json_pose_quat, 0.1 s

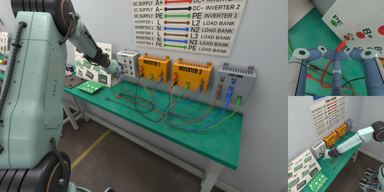R 582 313 127, 67 -1 -74, 22 -95 22, 1, tips 0 -9 133, 5 3 131, -8 7 133. Camera -2 -275 519, 66 47 -58, 55 -84 -6
{"arm": {"position": [0.582, 0.313, 0.127], "rotation": [0.062, 0.922, 0.145, 0.352], "gripper": 0.001, "thumb": [0.000, -0.009, 0.133], "index": [0.005, 0.003, 0.131], "middle": [-0.008, 0.007, 0.133]}}

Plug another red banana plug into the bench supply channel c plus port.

{"arm": {"position": [0.584, 0.312, 0.124], "rotation": [0.063, 0.922, 0.147, 0.353], "gripper": 0.000, "thumb": [0.000, 0.002, 0.125], "index": [-0.005, -0.003, 0.123], "middle": [0.005, -0.003, 0.121]}}
